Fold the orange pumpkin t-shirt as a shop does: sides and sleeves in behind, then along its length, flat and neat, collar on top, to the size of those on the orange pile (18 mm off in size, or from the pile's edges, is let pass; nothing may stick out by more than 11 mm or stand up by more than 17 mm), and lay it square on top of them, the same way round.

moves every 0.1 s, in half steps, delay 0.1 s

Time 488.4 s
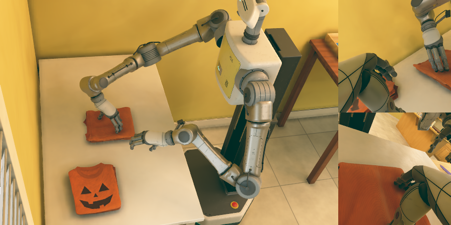C546 R476891591500600500584500446104t509490633i525612635m507613635r488613632e518832657 L517867540463592515593537504075t511495634i525404635m507404635r489403632e632862495

R502504502
hold
R502502502
R502502502
R502502502
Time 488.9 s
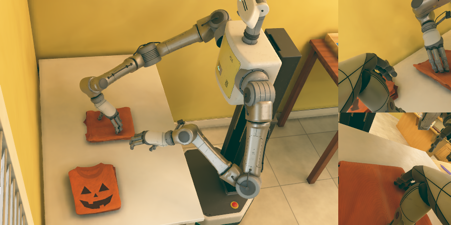C546 R476892591500600500584500446104t509490633i525612635m507613635r488613632e518832657 L517867540463592515593537504075t511495634i525404635m507404635r489403632e632862495

hold
R502500502
R504502502
R504504502
R502504502
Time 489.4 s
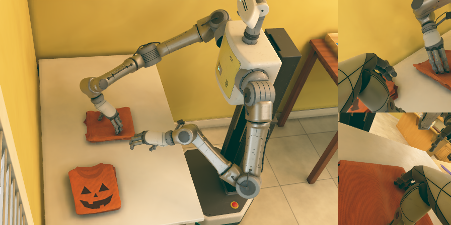C546 R477893591500600500584500446104t509490633i525612635m507613635r488613632e519832656 L517867540463592515593537504075t511495634i525404635m507404635r489403632e632862495

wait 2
R502500502
hold
R502502502m499500500
Ri500501500
hold
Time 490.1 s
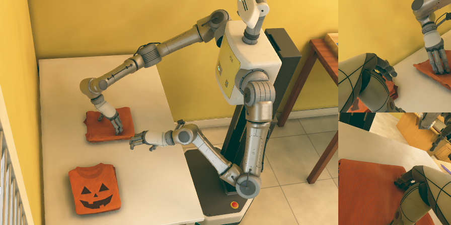C546 R476894591501600500584499446104t509490633i525612635m507613635r488613632e519832656 L517867540463592515593537504075t511495634i525404635m507404635r489403632e632862495

Rm500499500
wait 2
R502500502500506502500i500499500
R502500502500512502500
R502500502500520500500m500499501
R502500502500526500500
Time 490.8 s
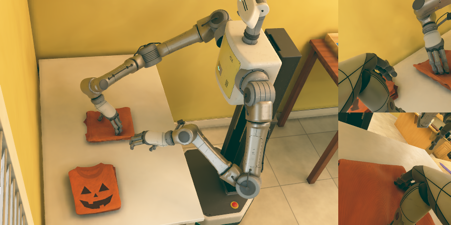C546 R476894591500600500582500443104t509490633i525612635m507613635r488613632e519833657 L517867540463592515593537504075t511495634i525404635m507404635r489403632e632862495

R502500502500532500500m499499501
R502500502500536500500i499499500
R502500502500536502500i499498500
R502500500500536502500i499497501m499499500
R502500502500536500500i500496501
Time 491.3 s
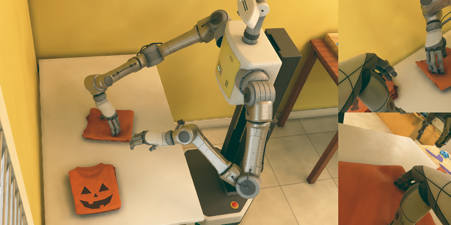C546 R476894591500600500563500423104t509490633i524611635m507613636r489613632e523839665 L517867540463592515593537504075t511495634i525404635m507404635r489403632e632862495

R502500502500538500500i500495502
R502500502500538500500i500495501
R502500502500536500500i500495501
R502500502500534502500
R500500500500530502500i500497501
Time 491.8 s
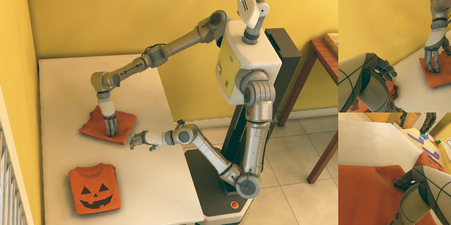C546 R477894591501600500535500406103t509490633i524606636m506612636r489613632e529846672 L517867540463592515593537504075t511495634i525404635m507404635r489403632e632862495

R502502502500518500500m500501500
Ri500497501
hold
hold
Rt500501500i499498500m500501499
Ri499499500
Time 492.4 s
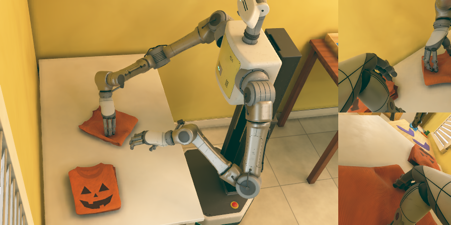C546 R477894591500600499522499402102t509490633i525604637m506612636r489613632e531849674 L517867540463592515593537504075t511495634i525404635m507404635r489403632e631862495

R500500502500502500500
R500500502500508500500m500501500
R502500502502516500500
R502500500502522502500
R502500500500528502500
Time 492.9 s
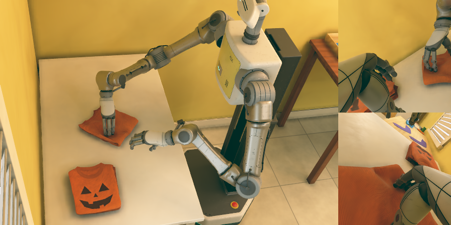C546 R476894591500600500514500401102t509490633i524604637m506613635r489613632e532850675 L517867540463592515593537504075t511495634i525404635m507404635r489403632e632862495

R502500502500532500500t500501500
R502500502500536500500i500499500m500501501
R502500502500536500500t500501500
R502500500500536502500t500501500
R502502500502536500500t500502500
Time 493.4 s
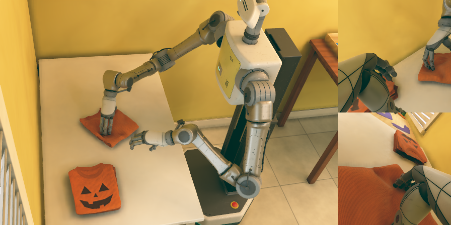C546 R476894591500600499485499401102t509491633i524604637m507613636r489613632e539856676 L517867540463592515593537504075t511495634i525404635m507404635r489403632e632862495

R502500500500538500500t500503500
R500500502500538500500
R502502502502536500500
R502500500502536502500i499498500m499500499
R502500500502536502500
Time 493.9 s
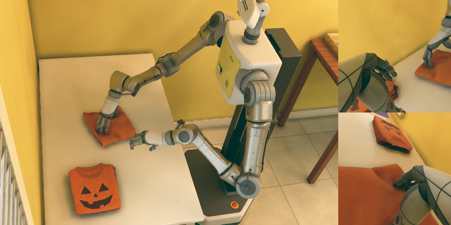C546 R476894591500600500454500411099t509494633i524604637m507613636r489613632e546862674 L517867540463592515593537504075t511495634i525404635m507404635r489403632e631862495

R502500500500536500500i499498501m499499500
R502500502500536500500i500497501
R502500502502534500500e512508488
R502500500502526500500i500498500e500500500
R502502500500514500500i500499500
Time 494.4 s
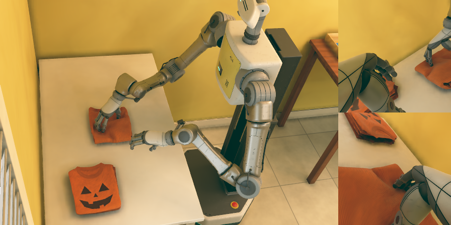C546 R477894591500600500429500430097t509494633i524602637m506612635r489613632e553866670 L517867540463592515593537504075t511495634i525404635m507404635r489403632e631862495

Rm500501500
Ri499500500
Ri499500500
hold
hold
Ri501500500
Rm500501499
hold
hold
R502500502i500501500m500501500
hold
Ri499500500
Ri499500500
hold
Rm500500501
hold
hold
Ri500501500
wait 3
Ri500501500
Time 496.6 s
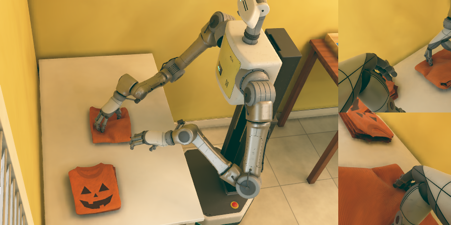C546 R477894591500600499426499432098t509494633i524604637m507613636r489613632e553866670 L517867540463592515593537504075t511495634i525404635m507404635r489403632e631862495

Ri500502499
hold
Ri500502499
hold
Rm500500499
hold
Ri500499500
Rm500499500
Ri500498500
Ri500498501
Ri499497501
Ri499496501m500499501
hold
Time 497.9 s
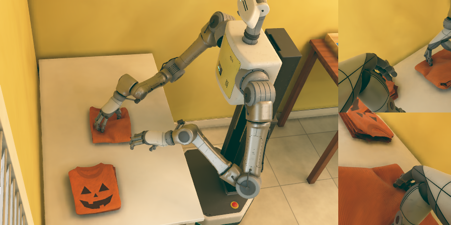C546 R477894591500600500426499432098t509494633i524604637m507613635r489613632e553866670 L517867540463592515593537504075t511495634i525404635m507404635r489403632e631862495

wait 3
R502500502502506500500
R502500502502512500500m500501500
R502502502500520500500i500498500e500500496
R500502502500528500500e494496504
R500500504500532500500i501498501e490494502
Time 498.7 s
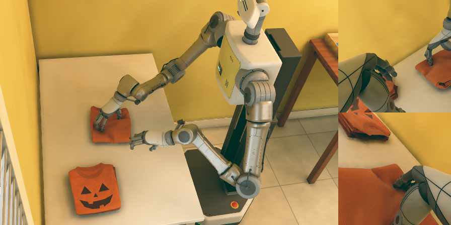C546 R477894591500600500421500438097t509494633i524602637m507612636r489613632e554867669 L517867540463592515593537504075t511495634i525404635m507404635r489403632e631862495

R502500502500532498500e492496496
R502500502500534500500
R500500502500534500500e497498484
R502502502502534500500i499500500e486492491
R500502504502534500500m499501500e480490493
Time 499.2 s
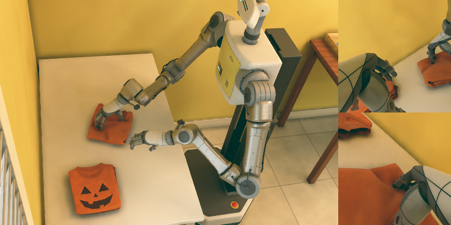C546 R477894591500600499407499464097t509494633i525602638m507613636r489613632e553866668 L517867540463592515593537504075t511495634i525404635m507404635r489403632e631862495

R500502502500534498500i499501499e482490489
R500500502500534498500i499502499e480488487
R502500502500534500500i499502499e480486487
R502502504500536500500e479486487
R500500504500534500500e479486483
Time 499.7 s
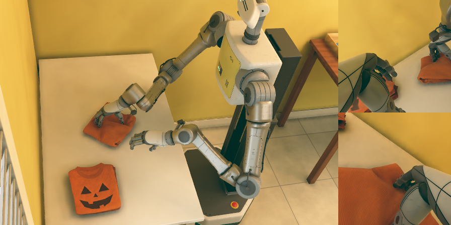C546 R477894591499600500400499493099t509494633i524604636m506613635r489613632e549864666 L517867540463592515593537504075t511495634i525404635m507404635r489403632e631862495

R500500502500534498500
R500500502500534498500i500499501m500499500
R502500502502534500500
R502500502502534500500i500498501
R502500502500534498500e500494460
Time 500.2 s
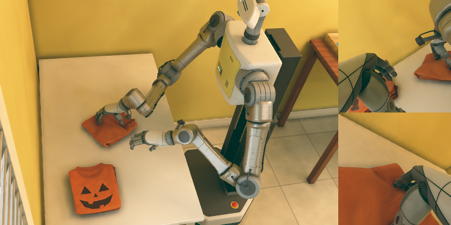C546 R476894591499600500403499524099t509494633i524605637m506613635r489613632e548863659 L517867540463592515593537504075t511495634i525404635m507404635r489403632e631862495

R500500502500534498500i500499500m500499500
R500500502500534500500i500501499
R502502502500534500500i500503499
R502502502500534500500
R502500502500532500500
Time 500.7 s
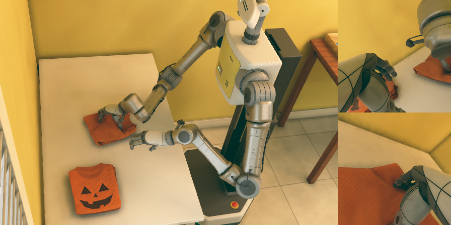C546 R476894591500600500414500552099t509494633i525605637m507613635r489613632e549862649 L517867540463592515593537504075t511495634i525404635m507404635r489403632e631862495

R502500502500530498500m499499500
R502500502500524498500i499500500e491486476
R502500502500518500500
R500500504500510500500
hold
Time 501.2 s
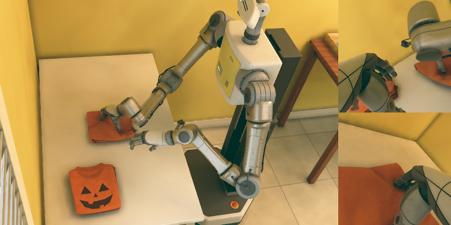C546 R477894591500600501429499570099t509494633i524606636m506613635r489613632e548859642 L517867540463592515593537504075t511495634i525404635m507404635r489403632e631862495

hold
hold
Ri500499500m500499501
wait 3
Rm500499500
Ri499499500
Ri499498501
hold
Ri500498501m501500500
Ri500498500
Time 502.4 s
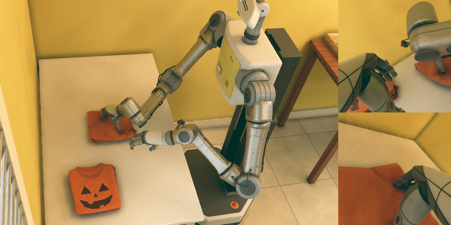C546 R476894591500600501430499571098t509494633i524605637m506612636r489613632e548859641 L517867540463592515593537504075t511495634i525404635m507404635r489403632e631862495

Ri500500499
Ri500501499
Ri500502500
Ri500501500
Ri500499500
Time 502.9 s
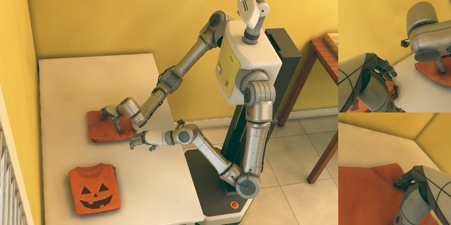C546 R477894591500600501430499571099t509494633i524606636m507612635r489613632e548859641 L517867540463592515593537504075t511495634i525404635m507404635r489403632e631862495

Rm499500500
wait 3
Ri499498501
hold
Ri499497501
hold
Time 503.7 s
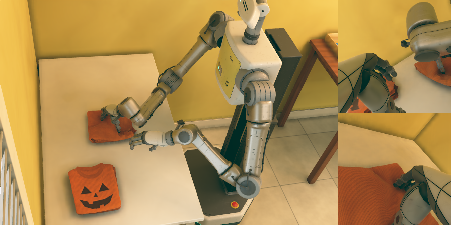C546 R477894591500600501430499571099t509494633i524605637m506613635r489613632e548859641 L517867540463592515593537504075t511495634i525404635m507404635r489403632e631862495

Ri500498500
Ri500499500
Ri501500500
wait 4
Ri500500499
hold
hold
R502500502498494500500i500499501
R502500502500488500500i499496501m500501499e493500516
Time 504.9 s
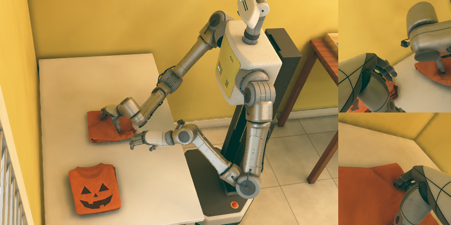C546 R477894591500600501430499571099t509494633i525606636m506613635r489613632e548859641 L517867540463592515593537504075t511495634i525404635m507404635r489403632e631862495

R502500502500486500500i499496501
R500500502498486500500
R500500502498486498500m501500500
R500498500500486500500i501497501
R502500500500490500500m501500501
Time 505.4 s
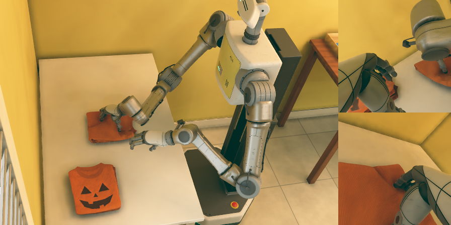C546 R476894591500600501422500562098t509494633i523604636m506613635r489613632e547860645 L517867540463592515593537504075t511495634i525404635m507404635r489403632e631862495

R502500502t499497501i501497501
Rt499496500
hold
Rm500501500
Ri501499501m499500500r500499500 Lt500502500i500498500m500497500r500498500
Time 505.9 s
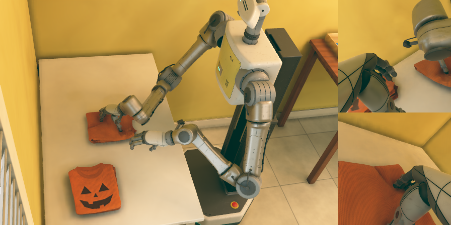C546 R477894591500600501420499560101t509490633i524603637m507612635r489613632e547860647 L517867540463592515593537504075t511495634i525404635m507404635r489403632e631862495

R502484500498498500500t501504501i501500499m500496500r500496500 L500500506t499505499i500494500m500494500r500494500
R502466502498496500500t501507501i501501499m500495500r500495500 L500500510500500502500t499507499i500492500m500492500r500492500
R502452504498490502500i500502498m500495500r500496500 L497502518
R504448506496482504500t500502500i500504499m499500500r500496500 L497504524502500502500
R509452514496474508500t500511501i500496500m500497500r500493500 L497504530502498500500
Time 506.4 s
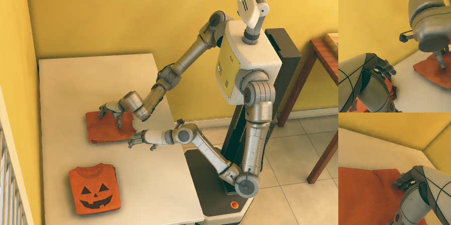C546 R477887591499600500417499555093t510497634i525604636m507607635r489608632e547860648 L516868543462591516593538504090t510502633i525396635m507396635r488395632e631863497

R517462523498468512500t500499500i500501500m500499500r500500499e497512566 L497504532502496500500
R523472531497464516500t500501500i500499500r500500499 L495504536502496500500
R527478537497462516500t499496499i500502499m500499500r500502500 L492504540502496500500
R530482541497462514500 L492504542502496500500
R532484543497464514500 L492506542502496502500
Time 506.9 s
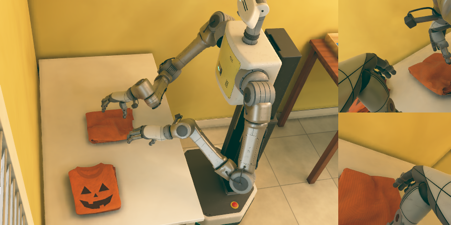C546 R481878598487599495404489527090t510499634i525604635m506606635r489606631e548863665 L514870551462591517592538508091t510502633i525395635m507395635r488395632e628869505

R532486541493466516500m500499500 L492506544502494502500
R532488541489466518500e534500607 L492508546502492500500
R536492545487466518500e539492616 L492508548502492500500
R538492548487466518500 L492510552502492500500
R538494546487470516500 L492510550502492500500
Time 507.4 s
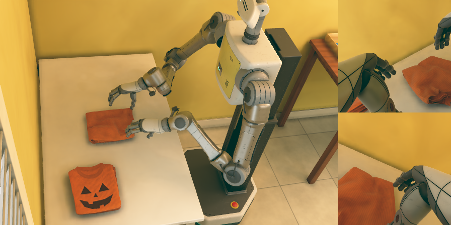C546 R490875608475595482403474497091t510498634i525604635m506605635r489606631e556864693 L512872563460590516591538514091t510502633i525395635m507395635r488395632e624874519

R534496541487472514500 L492508546502494500500e486512545
R529498533490478512500 L492508538502496502500e489508534
R523498525492484508500 L495506528502496502500
R514500513496490504500 L499504514502498500500
R506500504
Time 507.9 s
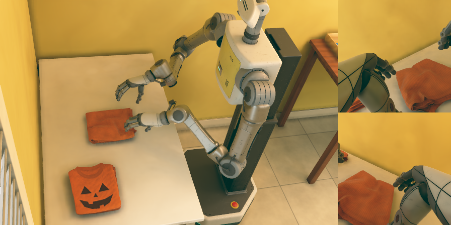C546 R497874617471590469409464480091t510498634i525604635m506605635r489606631e568860716 L509874573459590515590538520091t510502633i525395635m507395635r488395632e621878530

hold
hold
L502498500
hold
hold
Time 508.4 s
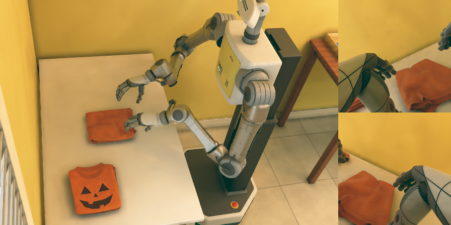C546 R497875617471590468409463480091t510498634i525604635m506605635r489606631e569859717 L509874574459590516590538520091t510502633i525395635m507395635r488395632e621878531

R502498498
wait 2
R508500496504496494500 L500500502498504492500
R512502494508494488500 L498504506497506484500
R514506493515490481500 L496508510495510476500
R516512491519486475500 L495512514495514468500
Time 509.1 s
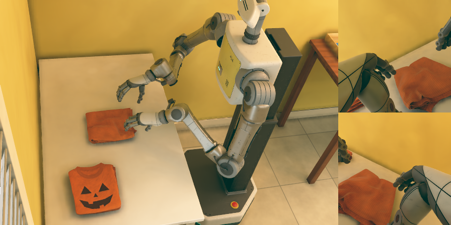C546 R498875616475592470408468477091t510498634i525604635m506605635r489606631e566858717 L509875574464592516593533517091t510502633i525395635m507395635r488395632e618877530

R516516491521484471500 L495516514493516464500
R516518491521484471500e432462491 L496520512493516464500
R510520492521484471500 L496522510495516466500
R506524492519486475500 L496524508495514470500
R504528494511492484500 L500528504497508480500
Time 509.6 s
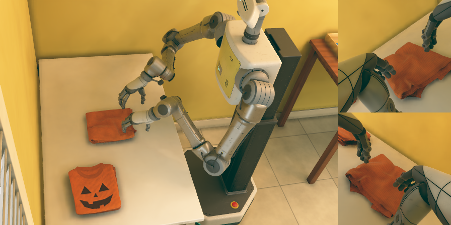C546 R503881615502599486408497461091t510498634i525604635m506605635r489606631e551849715 L509881578496599514600503503091t510502633i525395635m507395635r488395632e601874529

R504530496 L502532502
R506534498 L504534502
R506534498 L504534502
R502530498 L504528500
R500520498 L502522498
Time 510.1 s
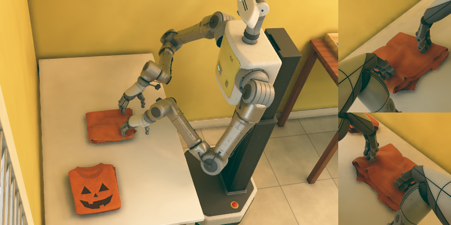C546 R504889614510599491410505457091t510498634i525605635m506605635r489606631e550850713 L509889579506599512600494499091t510502633i525395635m507395635r488395632e600873530

R502510500
L502502500
hold
hold
hold
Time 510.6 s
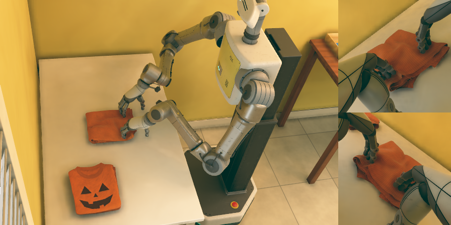C546 R504892614509599491410505458091t510498634i525605635m506604635r489606631e551851713 L509892579505599512600495499091t510502633i525395635m507396635r488395632e601874530

Lm499500500
L502500498
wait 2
L502500498
hold
Lm500499500
R500500498
R500504498 L502502498
L504502498e498496492
Rm500501500 L508502500
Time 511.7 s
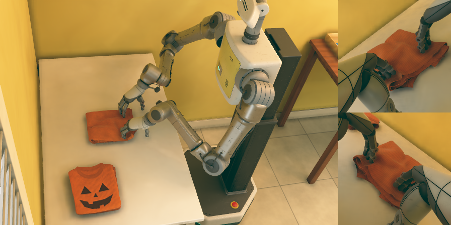C546 R504893614509599491410505458091t510498634i525605635m506604635r489606631e551851713 L509893578505599512600495499091t510503633i525395635m507395635r488395632e602874529

L512500502
L514500503500500500500
R502500500 L512500500m500502501
hold
Lm500503501
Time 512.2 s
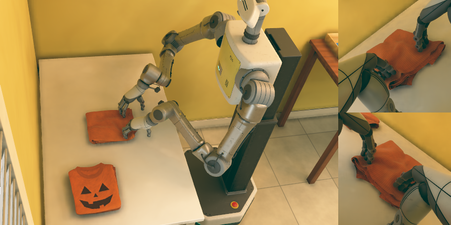C546 R504893614509599491410505458091t510498634i525605635m506605635r489606631e552851713 L511893579505599512600495499092t510503633i525395635m507393635r488395632e603874529

hold
Lm500504500
hold
B499500500
B498500500
B496500500
Rr500499500 Lm499503500 B495500500
B494500500
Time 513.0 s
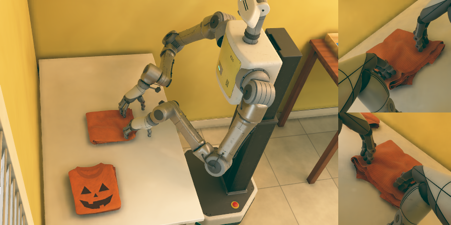C546 R504893615509599491410504458091t510498634i525605635m506606635r489606631e552851713 L512893579505599512600495499091t510503633i525395635m507395635r488395632e604874529

B493500500
L502500500 B491500500
Rm501498500 B490500500
Lm500501501 B490500500
B490500500
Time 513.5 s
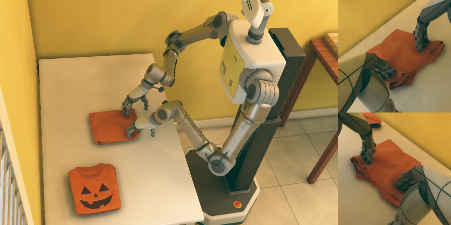C546 R509893615509599491410504458091t510498634i525605635m507606635r489605631e556851714 L517893580505599512600495499091t510503633i525395635m506396635r488395632e608874530

B490500500
Rm499498501 B489500500
Lm501502500 B489500500
B490500500
Rm500497500 B490500500
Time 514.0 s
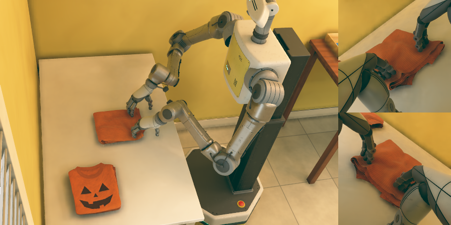C546 R514893617509599491410504457091t510498634i525605635m506605636r489605631e562851715 L522893581505599512600495499091t510503633i525395635m507396636r488395632e614874531

Lm500501500 B490500500
B491500500
B493500499
B493500499
B494500500
